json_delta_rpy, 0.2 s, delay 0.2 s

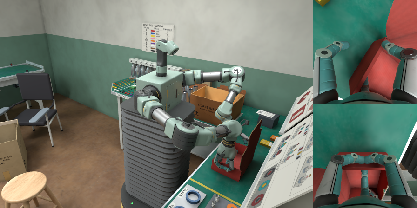R 494 -144 46, 1 0 -100, -80 60 -1, 4, tips 0 -7 132, 5 1 133, -16 8 131. L 540 105 52, 62 3 -78, 70 -46 55, 86, tips 0 53 146, 43 -25 146, -44 -25 147. Base. Camera 650 -1070 801, -48 77 -41, 85 53 1

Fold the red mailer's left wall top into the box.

{"right": {"grip": 0.00}, "left": {"position": {"x": -0.7, "y": 0.2, "z": -5.3}, "rotation": {"roll": -0.2, "pitch": 0.2, "yaw": -0.7}, "grip": 0.51, "thumb": {"thumb_x": 0.0, "thumb_y": -1.0, "thumb_z": 0.1}, "index": {"index_x": -2.2, "index_y": 1.0, "index_z": 0.0}, "middle": {"middle_x": 1.1, "middle_y": 1.0, "middle_z": 0.0}}}
